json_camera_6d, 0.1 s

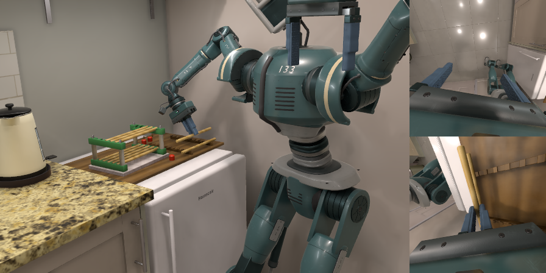R -45 -14 1757, 47 88 -10, -64 42 64, 11. L 194 -129 733, 4 96 27, -56 -20 81, 110. Base. Camera 535, -4 -96 -27
{"right": {"position": [-0.045, -0.014, 1.757], "rotation": [-0.600, 0.241, -0.763, -0.645, 0.419, 0.639], "gripper": 0.011}, "left": {"position": [0.194, -0.129, 0.733], "rotation": [-0.830, 0.182, -0.528, -0.557, -0.202, 0.806], "gripper": 0.110}, "base": [0.000, 0.000, 0.000]}

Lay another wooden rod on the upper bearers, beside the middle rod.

{"right": {"position": [-0.060, -0.060, 1.736], "rotation": [-0.596, 0.236, -0.768, -0.692, 0.335, 0.640], "gripper": 0.008}, "left": {"position": [0.195, -0.129, 0.733], "rotation": [-0.830, 0.181, -0.528, -0.557, -0.202, 0.805], "gripper": 0.110}, "base": [0.000, 0.000, 0.000]}
